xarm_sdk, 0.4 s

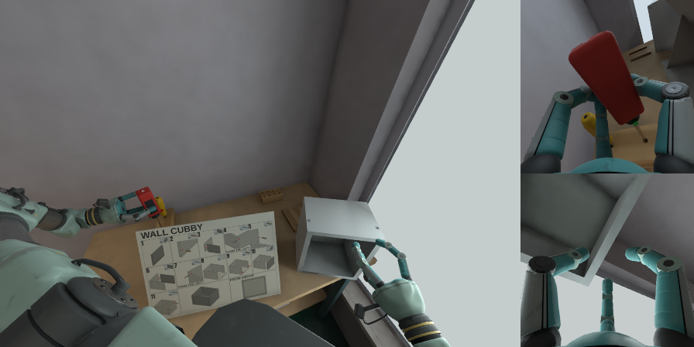R 463 -90 1060, 82 58 0, 0 0 100, 59, tips 0 -37 146, 33 19 146, -32 19 146. L 319 619 1032, 82 -57 -7, -56 -82 5, 29, tips 0 38 145, 4 -14 140, -5 -15 140. Base. Head 28 36. Camera 101 44 1506, 71 38 -59, 47 -88 0
right.set_servo_cartesian([463.3, -90.1, 1059.9, 90.1, 0.1, 125.4])
right.set_gripper_position(351)
right.move_thumb(0.0, -37.2, 146.2)
right.move_index(32.6, 18.9, 146.1)
right.move_middle(-32.0, 18.9, 146.2)
left.set_servo_cartesian([319.1, 619.3, 1032.3, 144.8, -84.9, 0.7])
left.set_gripper_position(172)
left.move_thumb(0.0, 37.6, 144.8)
left.move_index(4.1, -13.7, 140.4)
left.move_middle(-4.8, -14.5, 139.7)
base.move(0.0, 0.0, 0.0)
head.move(27.9, 36.1)

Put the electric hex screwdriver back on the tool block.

right.set_servo_cartesian([463.1, -90.2, 1060.0, 90.2, 0.1, 125.4])
right.set_gripper_position(353)
right.move_index(32.9, 18.9, 146.1)
right.move_middle(-32.3, 18.9, 146.3)
left.set_servo_cartesian([318.8, 618.5, 1024.4, 145.7, -85.2, -0.2])
left.set_gripper_position(168)
left.move_thumb(0.0, -9.1, 119.2)
left.move_index(-26.4, 15.2, 101.9)
left.move_middle(24.8, 14.0, 103.9)
